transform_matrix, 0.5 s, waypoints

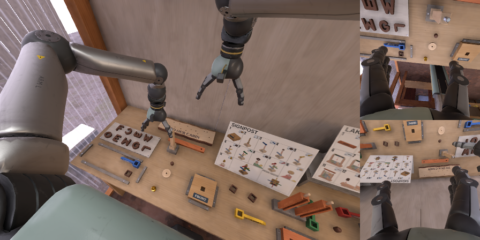R 560 50 532, 0 0 -100, 0 100 0, 126, tips 0 -75 145, 23 74 147, 0 74 147, -23 74 147. L 501 309 283, -15 4 -99, 1 -100 -4, 126, tips 0 76 145, 23 -74 147, 0 -74 147, -23 -74 147. Base. Camera 133 35 834, 64 26 -73, 37 -93 0
right matrix: -1.000 -0.001 -0.004 0.560 -0.001 1.000 -0.004 0.050 0.004 -0.004 -1.000 0.532; gripper: 0.126; thumb: 0.000 -0.075 0.145; index: 0.023 0.074 0.147; middle: 0.000 0.074 0.147; ring: -0.023 0.074 0.147
left matrix: 0.989 0.013 -0.150 0.501 0.020 -0.999 0.040 0.309 -0.150 -0.043 -0.988 0.283; gripper: 0.126; thumb: 0.000 0.076 0.145; index: 0.023 -0.074 0.147; middle: 0.000 -0.074 0.147; ring: -0.023 -0.074 0.147
base: 0.000 0.000 0.000

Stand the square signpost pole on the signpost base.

right matrix: -1.000 -0.001 0.000 0.558 -0.001 1.000 -0.001 0.048 0.000 -0.001 -1.000 0.533
left matrix: 0.989 0.013 -0.149 0.533 0.020 -0.999 0.041 0.292 -0.148 -0.043 -0.988 0.292; gripper: 0.119; thumb: 0.000 0.068 0.145; index: 0.023 -0.066 0.147; middle: 0.000 -0.066 0.147; ring: -0.023 -0.066 0.147
